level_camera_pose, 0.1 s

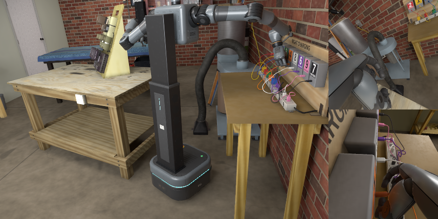R 793 410 1579, 51 85 8, -48 37 -80, 12, tips 18 26 108, 26 66 109, 6 44 75, -13 40 67. L -178 297 2204, 16 99 -5, -91 13 -38, 11, tips 17 -27 108, 26 -66 109, 6 -43 75, -13 -40 67. Base. Camera 1438, -3 39 92, 100 8 0
R698602645551585508452537420012t500500500i500500500m500500500r500500500 L456574801516599495409513462011t500500500i500500500m500500500r500500500 B500500500

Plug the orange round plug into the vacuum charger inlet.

R696600645551585508452537420012 L456574801517599495409513462011
